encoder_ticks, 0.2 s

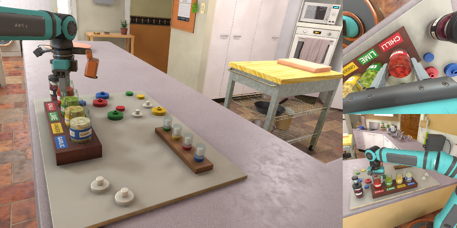R joints -49 -9 104 0 85 63, 388 382 108, 0 0 -100, 24 97 0, 57. Camera 345 -563 432, 42 82 -40, 90 -42 9
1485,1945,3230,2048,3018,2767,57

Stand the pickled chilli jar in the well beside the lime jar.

1485,1945,3236,2048,3011,2766,47
